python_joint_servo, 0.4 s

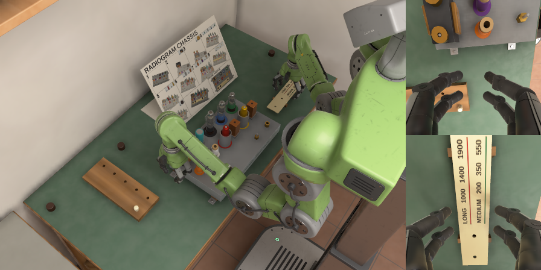R joints 39 -7 42 62 140 120 -80, 406 -455 36, 1 0 -100, -100 -1 -1, 68, tips 19 -42 146, 18 42 146, -18 42 147, -18 -41 147. L joints 0 -14 60 68 120 149 113, 479 199 147, 0 0 -100, -99 11 0, 33, tips 18 25 147, 18 -24 147, -18 -25 146, -18 25 146. Torso joints 823. Base. Camera -23 714 1341, 35 -47 -81, -79 -61 1
right.servo_j([0.673, -0.124, 0.739, 1.082, 2.438, 2.089, -1.397])
right.gripper.move(0.068)
right.move_thumb(0.019, -0.042, 0.146)
right.move_index(0.018, 0.042, 0.146)
right.move_middle(-0.018, 0.042, 0.147)
right.move_ring(-0.018, -0.041, 0.147)
left.servo_j([0.006, -0.251, 1.039, 1.183, 2.086, 2.594, 1.965])
left.gripper.move(0.033)
left.move_thumb(0.018, 0.025, 0.147)
left.move_index(0.018, -0.024, 0.147)
left.move_middle(-0.018, -0.025, 0.146)
left.move_ring(-0.018, 0.025, 0.146)
torso.move(0.823)
base.move(0.000, 0.000, 0.000)

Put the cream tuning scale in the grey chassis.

right.servo_j([0.676, -0.110, 0.701, 1.072, 2.468, 2.035, -1.369])
right.move_ring(-0.018, -0.042, 0.147)
left.move_index(0.018, -0.025, 0.147)
left.move_ring(-0.018, 0.024, 0.146)
